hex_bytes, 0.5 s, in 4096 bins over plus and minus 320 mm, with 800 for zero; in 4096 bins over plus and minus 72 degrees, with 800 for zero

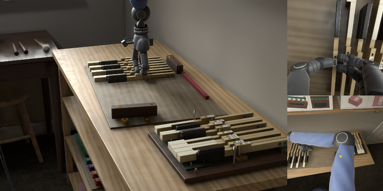R -14 677 1949, 0 100 0, -24 0 97, 6, tips 0 -15 159, 15 13 160, -15 13 160. Base. Camera 714, 0 37 93, 100 1 0

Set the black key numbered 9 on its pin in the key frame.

800800800800800800FFF80082E7E98007F47F18007F77F2800800800
